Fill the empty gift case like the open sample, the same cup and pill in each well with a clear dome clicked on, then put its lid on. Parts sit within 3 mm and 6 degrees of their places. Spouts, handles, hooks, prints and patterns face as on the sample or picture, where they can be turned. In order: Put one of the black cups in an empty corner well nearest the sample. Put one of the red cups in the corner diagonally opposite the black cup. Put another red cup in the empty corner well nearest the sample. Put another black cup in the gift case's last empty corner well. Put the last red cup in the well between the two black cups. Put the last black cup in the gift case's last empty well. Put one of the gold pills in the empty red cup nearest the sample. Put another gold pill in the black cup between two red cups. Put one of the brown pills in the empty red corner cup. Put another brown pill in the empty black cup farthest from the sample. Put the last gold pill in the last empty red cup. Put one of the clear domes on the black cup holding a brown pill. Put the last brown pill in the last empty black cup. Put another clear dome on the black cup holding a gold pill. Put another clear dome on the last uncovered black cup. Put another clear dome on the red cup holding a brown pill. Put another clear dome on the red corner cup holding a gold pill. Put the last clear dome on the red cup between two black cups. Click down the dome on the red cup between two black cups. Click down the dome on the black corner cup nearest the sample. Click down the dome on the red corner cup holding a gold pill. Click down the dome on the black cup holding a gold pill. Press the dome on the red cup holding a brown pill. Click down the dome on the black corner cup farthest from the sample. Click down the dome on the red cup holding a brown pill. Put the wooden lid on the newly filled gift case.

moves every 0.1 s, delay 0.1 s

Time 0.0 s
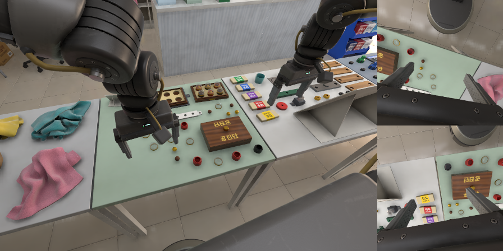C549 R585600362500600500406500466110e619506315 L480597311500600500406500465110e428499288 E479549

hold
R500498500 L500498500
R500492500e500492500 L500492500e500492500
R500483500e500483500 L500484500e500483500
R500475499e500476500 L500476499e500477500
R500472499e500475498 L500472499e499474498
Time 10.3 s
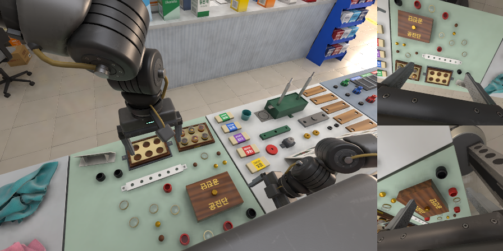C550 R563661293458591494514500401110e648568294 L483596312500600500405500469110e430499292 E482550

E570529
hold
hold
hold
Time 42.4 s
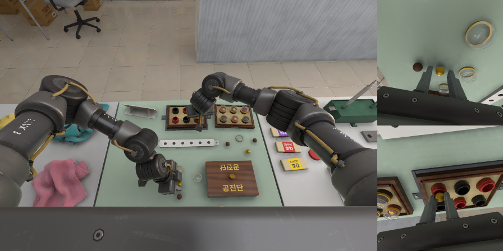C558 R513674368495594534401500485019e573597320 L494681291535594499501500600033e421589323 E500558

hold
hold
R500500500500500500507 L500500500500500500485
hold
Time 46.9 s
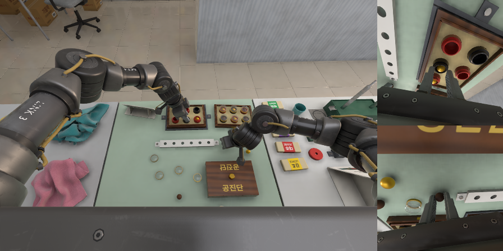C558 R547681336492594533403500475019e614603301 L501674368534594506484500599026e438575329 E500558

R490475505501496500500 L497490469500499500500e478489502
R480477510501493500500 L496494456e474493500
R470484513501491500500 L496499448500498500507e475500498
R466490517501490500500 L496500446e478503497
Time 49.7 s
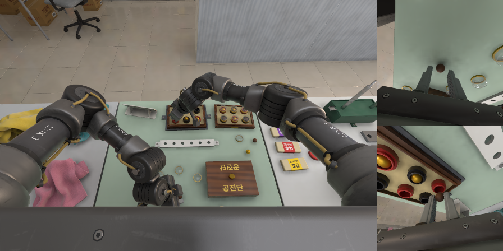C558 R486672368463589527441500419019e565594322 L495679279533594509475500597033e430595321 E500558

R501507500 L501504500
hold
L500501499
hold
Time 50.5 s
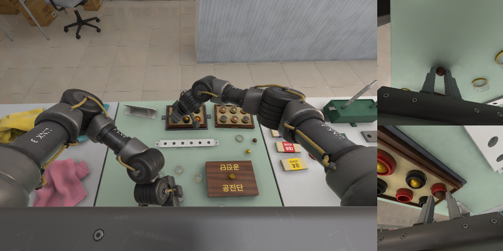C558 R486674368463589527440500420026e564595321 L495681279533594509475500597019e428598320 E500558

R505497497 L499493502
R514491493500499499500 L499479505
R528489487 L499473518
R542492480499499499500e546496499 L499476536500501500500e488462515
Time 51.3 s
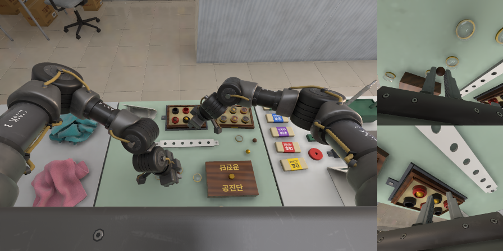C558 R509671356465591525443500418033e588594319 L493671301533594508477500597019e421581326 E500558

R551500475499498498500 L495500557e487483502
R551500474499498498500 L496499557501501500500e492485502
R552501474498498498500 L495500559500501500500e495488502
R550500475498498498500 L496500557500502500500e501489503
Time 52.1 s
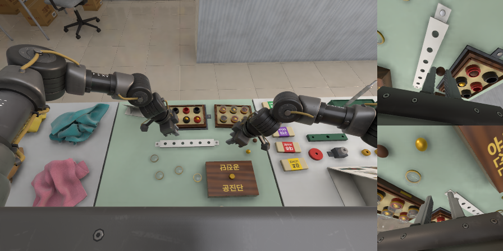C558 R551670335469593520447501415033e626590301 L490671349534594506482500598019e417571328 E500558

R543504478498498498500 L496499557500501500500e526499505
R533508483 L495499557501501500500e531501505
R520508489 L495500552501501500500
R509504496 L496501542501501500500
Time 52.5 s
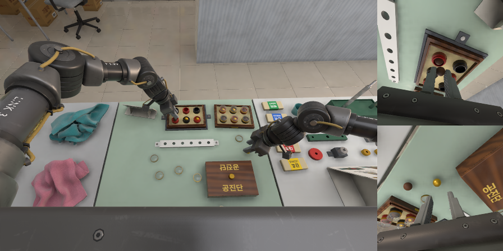C558 R566673327470594518449500414033e638586289 L488671372534594505484500599019e427570330 E500558

L498500527
R500500500 L498500513
hold
hold
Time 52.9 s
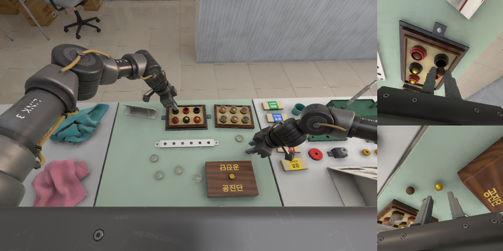C558 R568673326470594518449500414033e640586287 L487671381534594505484500599019e437572330 E500558

hold
R501509500
R501517500 L500501500
R501519499 L500506500
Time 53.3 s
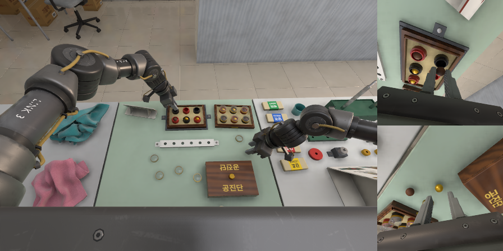C558 R568676326471594517449500414033e640586287 L487671381534594506484500599019e436572330 E500558

R500514499 L501510499
R500509500 L501510499
R500505500 L500506500
hold
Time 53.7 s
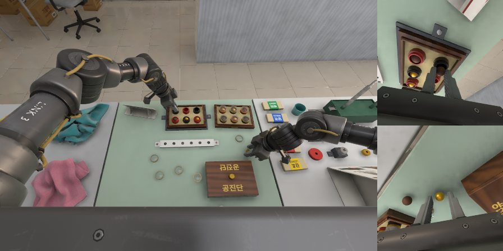C558 R568681326470594518449500414033e639590286 L487674381534594506484500599019e438575329 E500558

hold
L500500500
R500499500500499500485 L500500500500500500507
hold
hold
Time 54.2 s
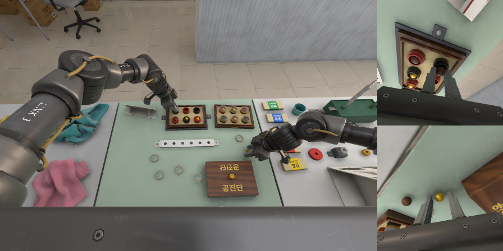C558 R568681326470594517450500414031e639590286 L488674381534594506484500599019e438576329 E500558

R500500500
hold
hold
R498493501500501500500 L498497495
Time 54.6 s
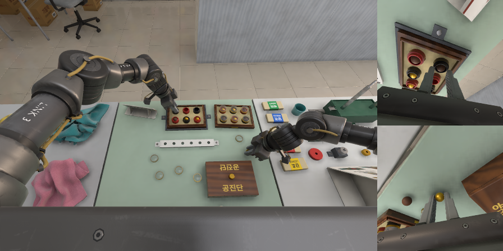C558 R568681326470594517450500413019e639590286 L488674381534594506484500599026e438576329 E500558

R496480503 L494491485
R486473511501502500500 L489488472500499500500
R472475522501504501500e483493526 L484491459500498500500
R460484530501506501500 L482496450500498500520e448490493
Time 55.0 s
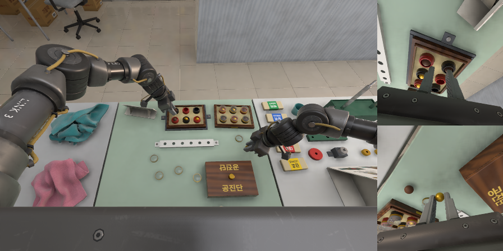C558 R564674329470594519448500415019e638588288 L484671374533594506483499599026e429572330 E500558

R455492536501507502500 L481499447499498499500e454493492
R454498536501507502500 L482500447499498499500
R455499536501507502500 L482500447499498500500
R456500535502506501500 L483500446500498500500
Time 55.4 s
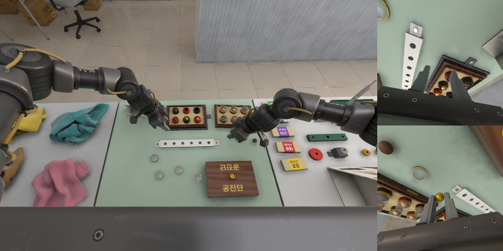C558 R547671343470593523440500420019e625589302 L477671352534594507480500598046e410569326 E500558

R456499535502506502500 L482500446500498500500
R455499536502507502500 L482501447499498500500e471503486
R455499536502507502500 L482502449499498500500e474504486
R456500536502507501500 L485504455499498500500e478506487
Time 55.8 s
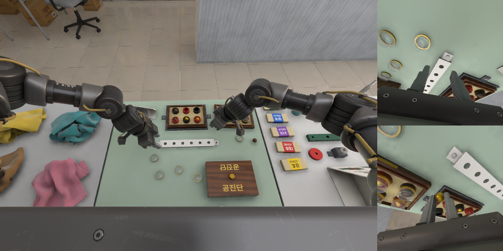C558 R529671358470591527433500426019e607593313 L470671331533594508477500597046e396571321 E500558

R456500536502507501500 L488508464
R455499536502507501500e448498515 L492508478500499500500
R456499535502507502500e446496513
R461499532502506502500 L500501498
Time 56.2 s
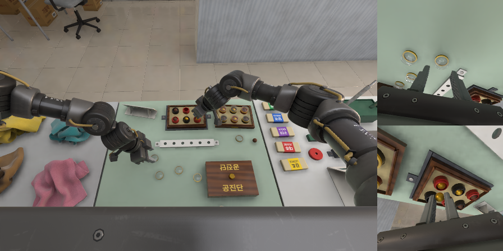C558 R510670373471590532426500433019e586593320 L465673318533594509474500597046e389574316 E500558

R470500525502505501500
R481500516
R491499507
hold
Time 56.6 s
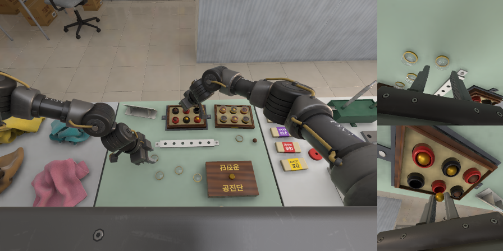C558 R499671382472589535422500437019e569592322 L465674318533594509475500597046e389574315 E500558

R501500500
hold
hold
hold
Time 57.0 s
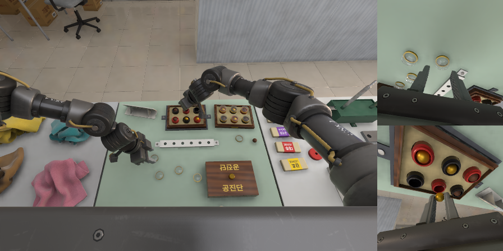C558 R499671382472589535422500437019e568592323 L465673318533594509475500597046e389574315 E500558

L499509501
R500501500501501500500 L499518502
R500505500 L499520501
R499509500500500500500 L500515501
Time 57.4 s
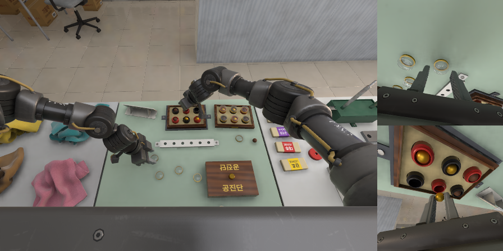C558 R499671382472589536422500438019e568592323 L465678319533594509475500597046e389577315 E500558

R499509500 L500509500
R500506499 L500504500
R501503499
L500501500
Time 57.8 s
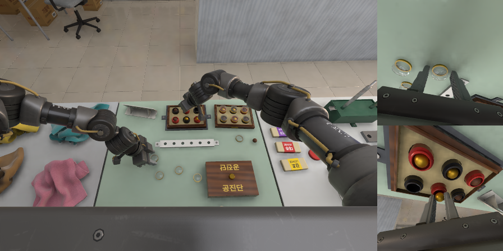C558 R499674382472589536422500438019e567593322 L465681319533594509475500597046e390580314 E500558

R500500500
R500500500500500500507 L500500500500500500486
hold
hold
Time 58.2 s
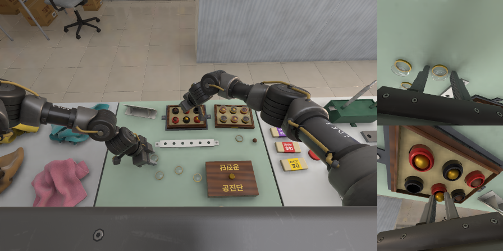C558 R499674382472589536422500438024e567594322 L465682319533594509475500597042e390580314 E500558

hold
R501498499 L501497500
R508491495500499500500 L501486503500499500500
R518484490499498500500 L503474509500498500500e501479508
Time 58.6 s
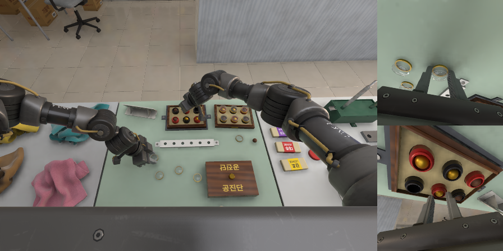C558 R499674381472589536422500437026e567594322 L465681319533594509475500597034e390580314 E500558

R533485483499496499500 L509472525500494500500
R544491478499494499507e551495496 L515478540500490500500
R550497475498493499500e555495492 L519487551500487500500
R551500474498493499500 L519493554500486500500
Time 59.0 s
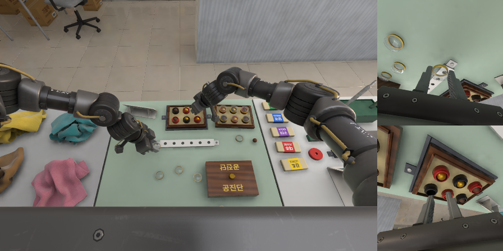C558 R513668374471590533426501433033e583592321 L469671331532594512465500594034e392572318 E500558

R550501473498493498500 L518497555500486500500
R550500473498493498500 L518498555500486500500e533498514
R549500474498493498500 L518498554500486500500e537499514
R550501474498493498500 L518498554500486500500e537500512
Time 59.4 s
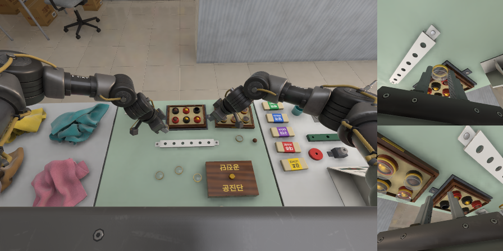C558 R534668364470591528433501426033e605590315 L477670353529594518447500585034e405571324 E500558

R551501473498493498500 L519498554500486500500
R550500473498493499500 L518498552501486500500
R550500474498494498500 L515498543501488501500
R549500474498494498500 L511499532501491500500
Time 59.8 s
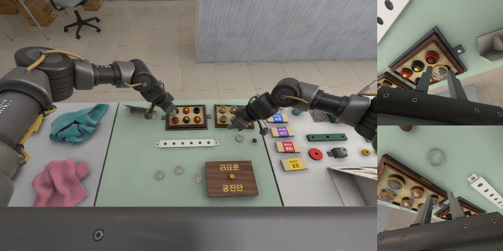C558 R554669353470592523440501420033e622587305 L484669375525594523432501573034e420572328 E500558

R548502474498493498500 L505499517
R546505475499493498500e531487473 L501500506
R536510481499495499500e522492479
R523513487499497499500
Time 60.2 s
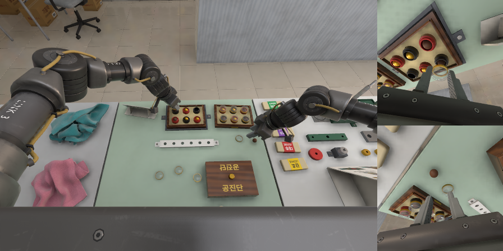C558 R573670343471594519448501415033e636583294 L486669381524594525428500569034e428573329 E500558

R511511494 L499500500
R504504498
hold
hold
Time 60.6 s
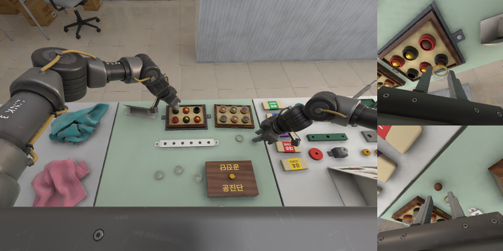C558 R578673340471594518449500414033e640582290 L486669381524594525428500569034e428573329 E500558

hold
hold
R501509501 L500507500
R503517501 L499513499
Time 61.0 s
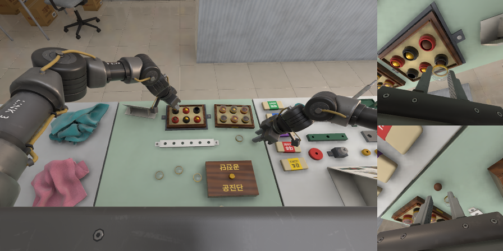C558 R578673340471594518449500414033e640582290 L486669381524594525428500569034e428573329 E500558

R503519500 L499515498500500501500
R501514500 L499510500
R500509499 L500507500
R500504500 L500506500
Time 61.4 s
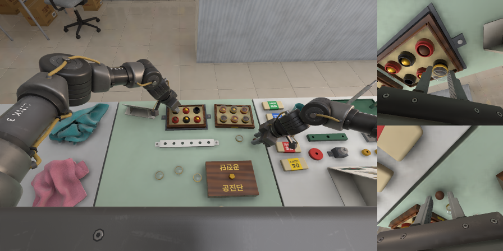C558 R578680340471594517449500414033e638586289 L486674381523594525428500569034e429577328 E500558

hold
hold
R500500500
R500500500500500500484 L500500500500500500506
hold
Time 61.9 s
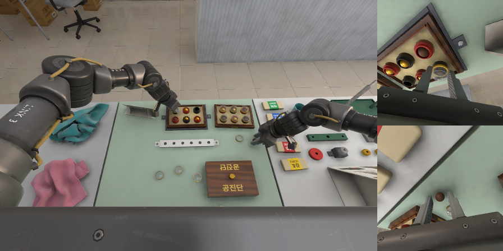C558 R579681340471594518449500414033e638586289 L486675381523594525428500569034e430578328 E500558

hold
hold
R500498500 L500498499e500495501
R499487501 L500486499
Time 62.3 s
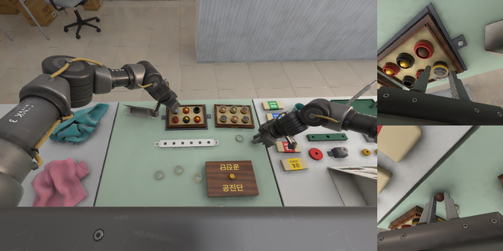C558 R579681340471594518449500414019e638586289 L486675381523594525428500569040e430578328 E500558

R496474503500501500500 L501473496500501500500
R485467509500505500500 L505471483500505500500
R472469516500509500500 L510478467500509500506
R461478524500512500500 L514489455500512500500e486490500
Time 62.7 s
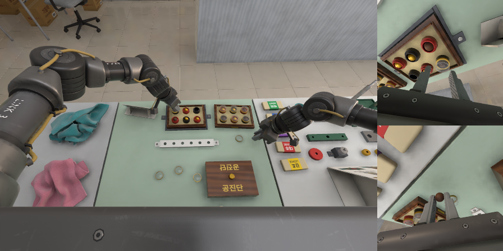C558 R576673342471594518447500415019e638583291 L487667378524594525429500571040e426572329 E500558

R456489527500514500500 L515497450499514500500e489494499
R454496529500515500500 L517500447499515500500e493498499
R455499529500515500500 L516500447500515500500e495501499
R456500528500515500500 L517500446500515500500e500501500
